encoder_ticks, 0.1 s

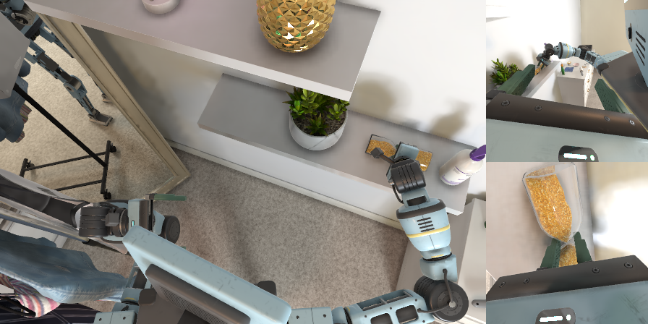R joints 101 84 -66 97 -112 71 -51, 529 -588 34, 64 -24 -73, 66 -32 68, 26. L joints 86 -12 7 125 89 -105 172, 302 40 281, -9 -99 -7, -93 11 -35, 110. Torso joints 470. Camera 121 -186 1075, 38 8 -92, -6 -99 -11
3195,3000,1302,3156,770,2860,1463,26,3024,1906,2122,3474,3065,850,4008,110,470

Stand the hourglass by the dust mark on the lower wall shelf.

3193,3002,1301,3161,770,2857,1466,21,3024,1906,2123,3475,3066,850,4009,110,470
